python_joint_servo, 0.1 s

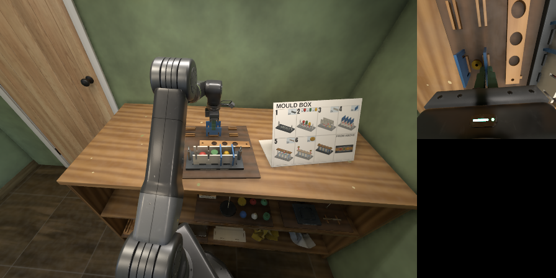R joints 43 53 57 0 70 -99, 483 -483 923, 0 0 -100, -83 56 0, 5. Torso joints 441. Base. Head -34 42. Camera -99 -50 1489, 61 -42 -67, -57 -82 0
arm.servo_j([0.748, 0.930, 0.991, -0.003, 1.217, -1.722])
arm.gripper.move(0.005)
torso.move(0.441)
base.move(0.000, 0.000, 0.000)
head.move(-0.601, 0.731)

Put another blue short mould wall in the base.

arm.servo_j([0.748, 0.907, 0.967, -0.003, 1.266, -1.671])
arm.gripper.move(0.000)
